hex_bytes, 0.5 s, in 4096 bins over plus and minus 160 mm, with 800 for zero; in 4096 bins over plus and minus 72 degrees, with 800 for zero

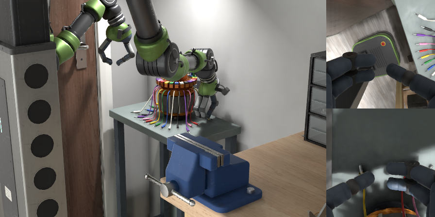R 149 656 1845, -7 100 -6, -56 -9 -82, 15, tips 0 -17 130, 12 15 131, -12 15 131. L -179 463 1876, -19 98 -4, 97 19 13, 13, tips 0 16 130, 12 -14 131, -12 -14 131. Base. Camera 672, 0 32 95, 100 1 0

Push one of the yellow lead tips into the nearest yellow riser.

7F580E78A800800800E1C800800800800800800800800800800800800800800800E4C800800800800800800800800800800800800
